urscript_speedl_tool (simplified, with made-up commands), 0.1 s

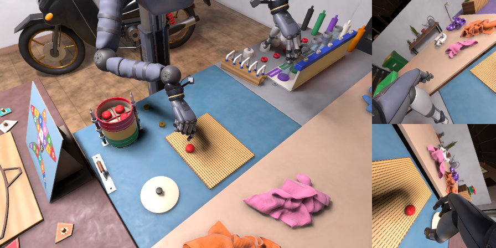R -7 698 544, -22 94 -28, 72 -4 -70, 33, tips 15 14 124, 15 80 125, 7 44 74, -10 40 66, -22 39 59. L 341 475 747, 0 100 0, -56 0 83, 96, tips 15 12 123, 21 -106 124, 4 -106 125, -13 -107 122, -28 -104 102. Base. Camera 818, 1 76 65, 100 -1 0

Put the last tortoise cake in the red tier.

right: speedl(in_tool([0.113, 0.043, 0.111, 0.03, -0.19, 0.13]), a=5)
right: rq_move(167)
right: set_thumb([0.000, 0.000, 0.000])
right: set_index([0.000, 0.000, 0.000])
right: set_middle([0.000, 0.000, 0.000])
right: set_ring([0.000, 0.000, 0.000])
right: set_little([0.000, 0.000, 0.000])
left: speedl(in_tool([0.000, 0.000, 0.000, 0.00, 0.00, 0.00]), a=5)
left: rq_move(0)
left: set_thumb([0.000, 0.000, 0.000])
left: set_index([0.000, 0.000, 0.000])
left: set_middle([0.000, 0.000, 0.000])
left: set_ring([0.000, 0.000, 0.000])
left: set_little([0.000, 0.000, 0.000])
set_base([0.000, 0.000, 0.00])
